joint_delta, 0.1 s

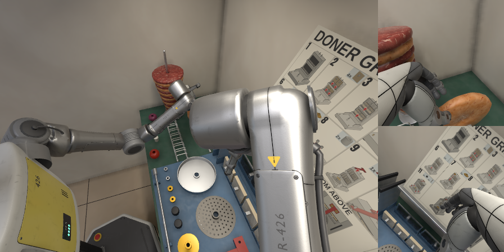R joints 89 60 -43 95 -107 100 -130, 620 -171 511, 0 0 -100, 100 0 0, 104, tips 9 -10 133, 25 112 135, 7 113 135, -11 113 131. L joints 42 12 4 81 -22 -92 84, 775 391 207, 44 -9 -89, -20 -98 0, 33, tips 15 -26 134, 25 -75 136, 7 -76 136, -11 -76 131. Torso joints 689. Base. Camera 400 -318 899, 28 60 -75, 88 -46 -4

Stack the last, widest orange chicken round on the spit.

Rt500500500m500500500r500500500 L496496495466495536520499t500500500 B500500500
